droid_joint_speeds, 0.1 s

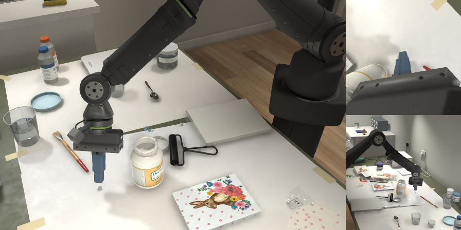R joints 52 60 67 32 46 95, 516 -491 42, 42 9 -90, 21 -98 0, 0. Camera 988 -148 667, -75 -24 -61, -30 95 0

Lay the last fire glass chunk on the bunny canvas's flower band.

[-0.01, 0.09, -0.07, 0.07, 0.00, -0.09, 0.73]
